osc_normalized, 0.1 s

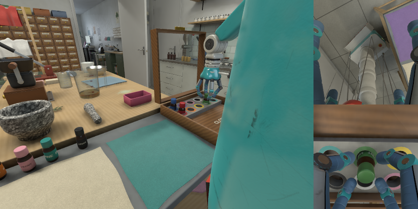R 227 -719 931, 0 0 -100, 91 41 0, 42, tips 0 -28 123, 27 0 124, 0 28 124, -28 0 123. L 323 327 1169, 0 1 -100, 100 -1 0, 126, tips 0 73 123, 73 0 123, 0 -73 123, -73 0 123. Base. Head -60 24. Camera 122 -80 1152, 46 -79 -41, -86 -51 0

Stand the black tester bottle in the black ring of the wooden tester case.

[0.003, 0.001, 0.041, 0.000, 0.000, 0.000, 0.33, 0.000, 0.000, 0.000, 0.000, 0.000, 0.000, 0.000, 0.000, 0.000, 0.000, 0.000, 0.000, 0.000, 0.000, 0.000, 0.000, 0.000, 0.000, -1.00, 0.000, 0.000, 0.000, 0.000, 0.000, 0.000, 0.000, 0.000, 0.000, 0.000, 0.000, 0.000, 0.000, 0.000, 0.000, 0.000, 0.000]
